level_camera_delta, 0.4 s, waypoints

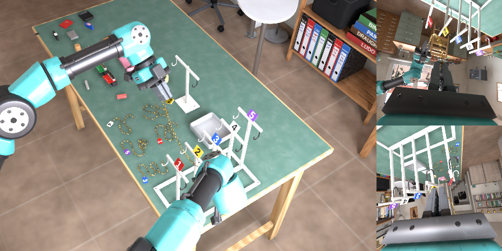R 65 1017 650, -28 68 68, -93 0 -38, 4. L -52 863 836, 51 73 -46, 67 0 74, 4. Camera 2107, 2 77 64, 100 -2 0

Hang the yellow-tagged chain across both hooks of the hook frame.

R526508488497501499496 L513575506499503499496
